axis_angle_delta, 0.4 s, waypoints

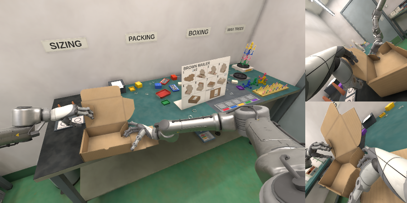R 619 -88 855, -3 96 -26, 99 -1 -15, 104, tips 6 -31 123, 24 143 112, 8 86 135, -5 85 132. L 733 92 940, 12 -53 -84, -1 85 -53, 64, tips 12 -11 134, 26 -91 135, 7 -91 136, -11 -43 72. Base. Head -23 37. Camera 133 -33 1448, 74 -31 -60, -39 -92 0

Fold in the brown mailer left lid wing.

right position: -0.4 0.0 -1.3; rotation: -0.06 0.99 0.12 1.8; thumb: 0.0 -0.1 -0.1; index: 0.0 -0.1 0.0; middle: -0.1 0.0 0.0; ring: -0.7 0.3 -0.2
left position: -0.2 0.3 -0.2; rotation: 0.40 0.55 0.73 0.4; gripper: 6.5; thumb: 0.0 0.0 0.0; index: 0.0 0.1 0.0; middle: -0.1 -0.4 0.1; ring: 0.0 -0.1 0.1
base: 0.0 0.0 0.0
